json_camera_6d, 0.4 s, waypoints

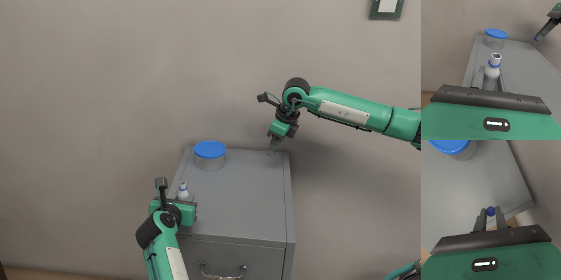R 191 31 1179, -23 78 58, 46 -43 77, 20. L -70 156 1028, 23 -22 95, 97 11 -21, 29. Camera 673, 0 -88 -48
{"right": {"position": [0.191, 0.031, 1.179], "rotation": [-0.855, -0.447, 0.264, 0.465, -0.435, 0.771], "gripper": 0.020}, "left": {"position": [-0.070, 0.156, 1.028], "rotation": [0.058, -0.969, -0.241, 0.972, 0.110, -0.209], "gripper": 0.029}}

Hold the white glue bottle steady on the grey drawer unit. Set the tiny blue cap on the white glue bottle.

{"right": {"position": [0.123, 0.004, 1.106], "rotation": [-0.930, -0.353, 0.103, 0.270, -0.466, 0.842], "gripper": 0.000}, "left": {"position": [-0.070, 0.156, 1.028], "rotation": [0.058, -0.969, -0.241, 0.972, 0.110, -0.208], "gripper": 0.000}}
